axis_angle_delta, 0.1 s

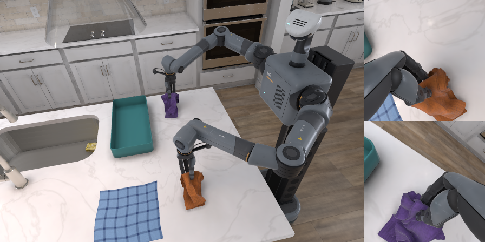R 588 -373 82, 7 49 -87, -12 -86 -50, 7, tips 16 29 124, 24 53 124, 6 52 124, -13 48 121. L 594 234 78, 0 50 -87, 1 87 50, 7, tips 15 -34 123, 24 -57 124, 6 -58 124, -13 -53 122. Base. Camera 714 810 899, -12 -74 -66, -98 20 -5

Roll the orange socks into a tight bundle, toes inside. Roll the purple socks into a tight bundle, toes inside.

right position: 0.2 1.5 1.9; rotation: 0.99 -0.15 0.00 11.9; gripper: 0.0; thumb: 0.5 3.9 -1.7; index: -0.2 -1.8 -0.9; middle: 0.0 -1.1 -0.6; ring: 0.1 -0.4 -0.2
left position: 0.0 1.5 1.8; rotation: 1.00 0.00 0.00 12.1; gripper: 0.0; thumb: 0.5 -3.3 -1.5; index: -0.2 1.7 -0.8; middle: 0.0 1.0 -0.5; ring: 0.0 0.0 -0.1
base: 0.0 0.0 0.0
